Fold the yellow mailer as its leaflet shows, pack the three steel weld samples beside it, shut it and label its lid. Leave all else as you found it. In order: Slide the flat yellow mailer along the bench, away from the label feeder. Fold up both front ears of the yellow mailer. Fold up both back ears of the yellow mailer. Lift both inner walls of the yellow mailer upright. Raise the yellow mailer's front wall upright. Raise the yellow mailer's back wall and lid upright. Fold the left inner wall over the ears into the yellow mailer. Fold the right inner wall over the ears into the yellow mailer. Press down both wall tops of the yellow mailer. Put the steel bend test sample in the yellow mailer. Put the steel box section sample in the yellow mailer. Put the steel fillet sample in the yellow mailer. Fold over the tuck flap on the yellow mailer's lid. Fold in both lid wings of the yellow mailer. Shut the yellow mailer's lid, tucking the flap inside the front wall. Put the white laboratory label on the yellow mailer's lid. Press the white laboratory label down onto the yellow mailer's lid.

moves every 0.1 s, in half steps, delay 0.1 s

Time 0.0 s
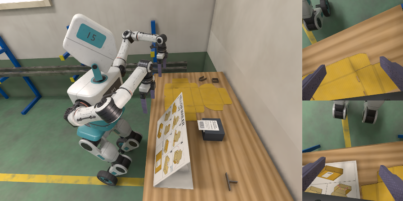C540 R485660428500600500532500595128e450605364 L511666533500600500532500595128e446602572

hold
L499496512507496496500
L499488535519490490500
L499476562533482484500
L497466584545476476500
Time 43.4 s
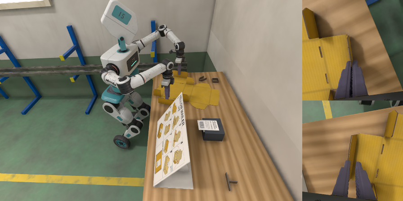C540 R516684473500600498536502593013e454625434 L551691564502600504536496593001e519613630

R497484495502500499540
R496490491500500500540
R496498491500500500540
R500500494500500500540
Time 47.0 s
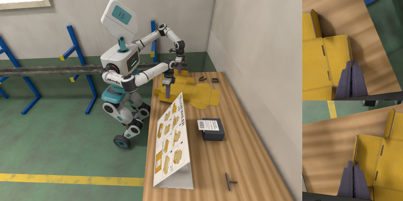C540 R517685476495599489536512592001e459625439 L551685562504599511536489592001e519610625

R517458546e527468540 L482458456502498500500
R520466550500498498500 L481466452
R520476552 L480476448
R520486552 L482486450e495488462
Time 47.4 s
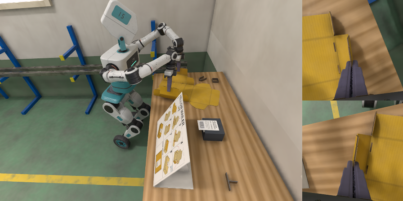C540 R521676484494599485536516592001e466619448 L547676553506599514536484592001e518605615

R517496546 L484496457
R511502530 L490502473
hold
hold
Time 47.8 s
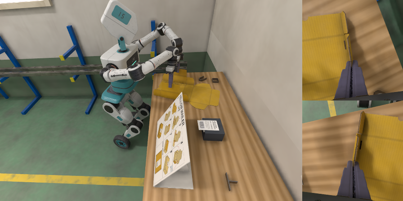C540 R523674492494599486536515592001e470617454 L544674546506599514536485592001e517603608

hold
R490512475514500495500 L512510526488498505500
R478520447523500489500 L523518555477498509500
R476534438525500490500 L527532565477498511500
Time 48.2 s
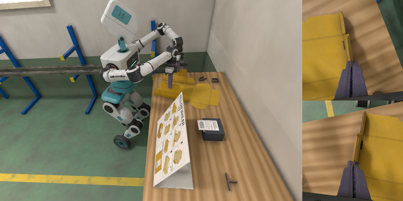C540 R522674488496600492536509593001e468618451 L546675550504600508537491593001e517603611

R480542448518500492532 L523542555482498508532
R489532470512500495500 L515532533488498505500
R498516491
L500506500
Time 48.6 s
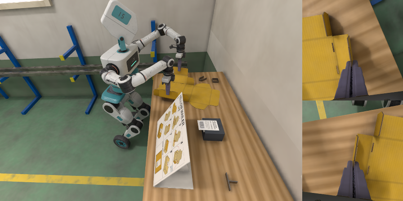C540 R518680478501600503536497593001e456625436 L550680560499600497537503593012e518610629

R500502500500500500500
hold
R500494500 L500496500
R500466500 L500466500
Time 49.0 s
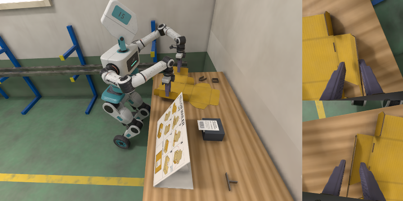C540 R518681478501600503536497593033e456625436 L550681560499600497536504593033e518611630

R500434500500502500540 L500434498500498500516e488472491
R494418507500512500540 L495418486499488504500e487464478
R488422514500526498529 L491424471498474510500
R482456522500542498500 L489456454494458515500
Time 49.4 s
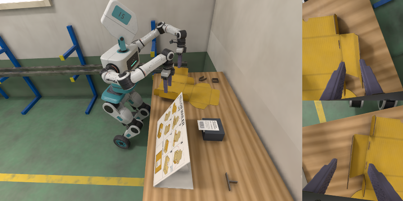C540 R517666479502600503542496591083e456620438 L549667558497600496530505595040e516606627

R476490529500554498500e486480499 L486490441493446519500
R476506531500560498500e486484497 L484508434493442521500
R476506531502562499500e488486497 L484508432493442521500
R475506533502562499500 L486508433493442521500
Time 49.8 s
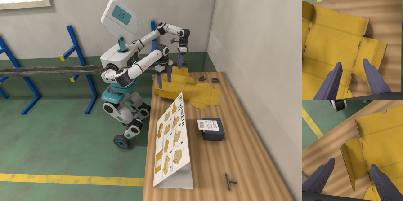C540 R512664485505600502575495566084e453615438 L546664545486598488489511599049e517604619

R473508532502562499500 L486510433491440520500
R474512531500560498500 L486518433491440520500
R474518531500560498500 L488530433491442520500e505510487
R475532533503562497500 L488554433491442520500e508516492
